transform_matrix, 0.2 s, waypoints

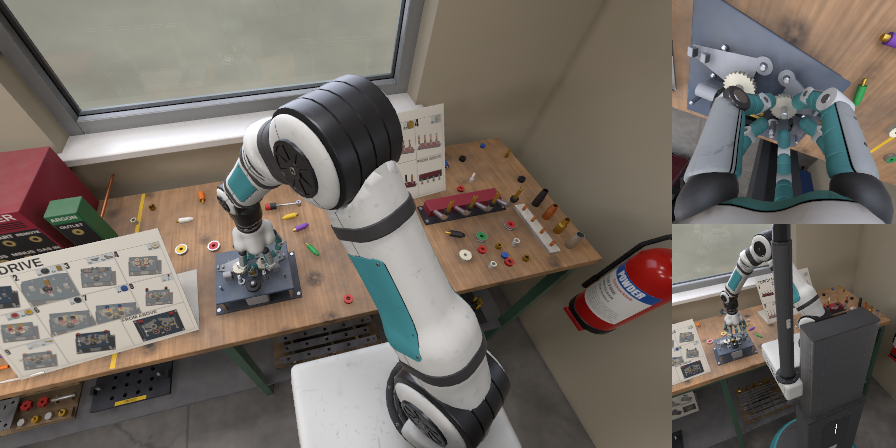R 494 264 966, 1 0 -100, -44 -90 0, 42, tips 0 -29 147, 27 -9 147, 17 23 147, -17 23 147, -27 -9 146. Base. Camera 15 172 1701, 59 -14 -80, -23 -97 0
matrix: 0.900 -0.436 0.005 0.494 -0.436 -0.900 0.002 0.264 0.004 -0.004 -1.000 0.966; gripper: 0.042; thumb: 0.000 -0.029 0.147; index: 0.027 -0.009 0.147; middle: 0.017 0.023 0.147; ring: -0.017 0.023 0.147; little: -0.027 -0.009 0.146
base: 0.000 0.000 0.000

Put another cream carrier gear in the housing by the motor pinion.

matrix: 0.892 -0.451 0.006 0.496 -0.451 -0.892 0.002 0.248 0.004 -0.004 -1.000 0.986; gripper: 0.046; thumb: 0.000 -0.031 0.147; index: 0.028 -0.009 0.147; middle: 0.018 0.025 0.147; ring: -0.018 0.025 0.147; little: -0.029 -0.010 0.146
